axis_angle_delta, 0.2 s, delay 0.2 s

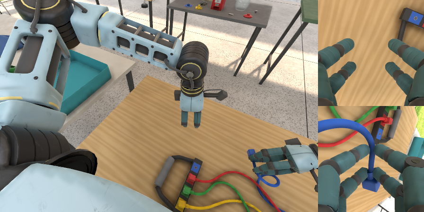R 385 -159 126, -37 67 -64, -30 56 77, 4, tips 19 -9 132, 19 11 132, -19 8 132, -19 -10 132. L 409 80 180, 7 -14 -99, -94 -34 -2, 43, tips 18 30 131, 19 -29 131, -19 -30 131, -19 29 131. Base. Camera 119 37 589, 53 31 -79, 51 -86 0

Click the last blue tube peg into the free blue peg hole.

right position: -1.7 6.5 0.8; rotation: 0.11 0.10 0.99 31.6; gripper: 0.0; thumb: 0.0 2.6 -1.6; index: 0.0 -3.7 -2.5; middle: 0.0 -3.6 -2.5; ring: 0.0 3.6 -2.4
left position: -2.9 -6.7 1.2; rotation: -0.08 -0.25 -0.96 31.5; gripper: 4.3; thumb: 0.0 0.0 0.0; index: 0.0 0.0 0.0; middle: 0.0 0.0 0.0; ring: 0.0 0.0 0.0
base: 0.0 0.0 0.0
